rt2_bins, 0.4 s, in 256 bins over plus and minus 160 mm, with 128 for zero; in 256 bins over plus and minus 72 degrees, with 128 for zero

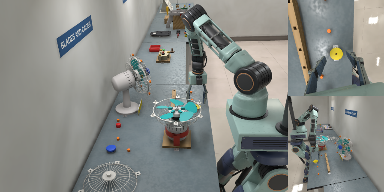R 203 -465 52, 2 0 -100, -99 -17 -2, 80. Base. Camera 324 1017 863, 11 -88 -46, -99 -10 -6

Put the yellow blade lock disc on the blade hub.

0 128 128 112 128 130 128 182 128 128 128
